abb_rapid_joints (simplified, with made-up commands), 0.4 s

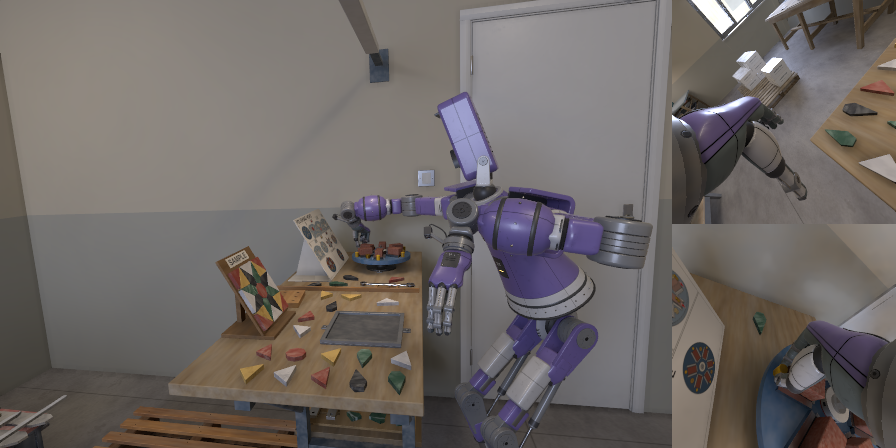R joints 109 77 -82 64 58 -108 123, 375 -662 83, 0 -1 -100, -76 -65 0, 1, tips 15 36 124, 15 61 125, 7 45 63, -10 43 56. L joints 133 91 -93 129 59 -95 83, 414 424 158, 0 0 -100, -64 -77 0, 96, tips 15 12 123, 21 -106 124, 4 -106 125, -13 -107 122. Torso joints 395. Base. Camera 726 1174 480, -13 -98 -15, -99 13 -5
T_ROB_R: MoveAbsJ [108.6,76.7,-81.9,63.9,58.0,-108.4,122.5], v10, fine, tool0;
T_ROB_R: g_MoveTo 1.5;
T_ROB_R: Set_thumb [15.3,36.4,123.7];
T_ROB_R: Set_index [15.4,61.1,125.0];
T_ROB_R: Set_middle [6.9,44.5,62.6];
T_ROB_R: Set_ring [-9.9,42.7,55.6];
T_ROB_L: MoveAbsJ [132.6,91.3,-93.5,128.8,59.1,-95.2,83.4], v10, fine, tool0;
T_ROB_L: g_MoveTo 96.0;
T_ROB_L: Set_thumb [15.1,12.0,123.1];
T_ROB_L: Set_index [21.1,-105.7,124.2];
T_ROB_L: Set_middle [4.0,-106.3,125.3];
T_ROB_L: Set_ring [-12.5,-106.9,121.6];
Set_torso [394.8];
Set_base [0.0,0.0,0.0];

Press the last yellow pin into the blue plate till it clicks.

T_ROB_R: MoveAbsJ [108.8,76.9,-81.5,63.9,57.8,-108.8,121.9], v10, fine, tool0;
T_ROB_R: g_MoveTo 5.5;
T_ROB_R: Set_thumb [15.1,33.4,123.9];
T_ROB_R: Set_index [15.5,62.7,125.2];
T_ROB_R: Set_ring [-9.8,42.8,55.5];
T_ROB_L: MoveAbsJ [132.6,91.2,-93.4,128.8,59.2,-95.3,83.4], v10, fine, tool0;
Set_base [0.1,-0.1,0.0];
